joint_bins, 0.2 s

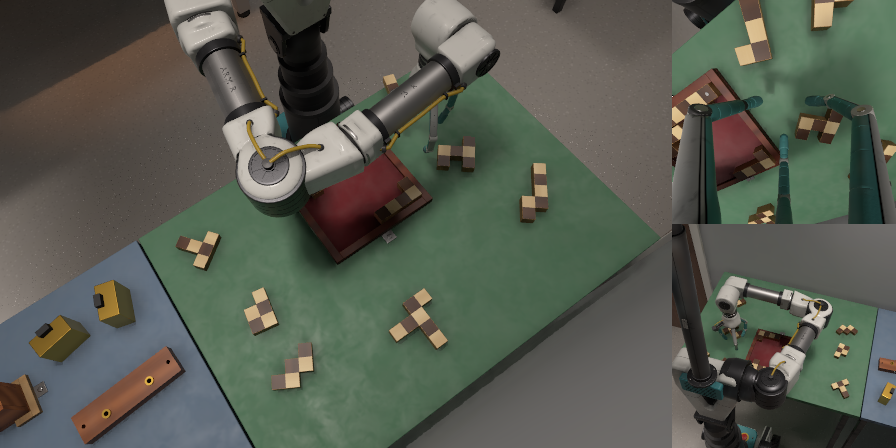R joints 89 16 -85 110 -96 96 -116, 381 66 55, 0 -1 -100, 87 49 0, 74, tips 0 -43 199, 37 22 199, -37 21 199. Torso joints 258. Base. Camera 796 -373 961, -35 17 -92, 57 82 -7

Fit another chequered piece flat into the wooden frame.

128 104 125 124 127 127 117 108 128 128 128 128 128 128 128 128 128 128 128 128 128
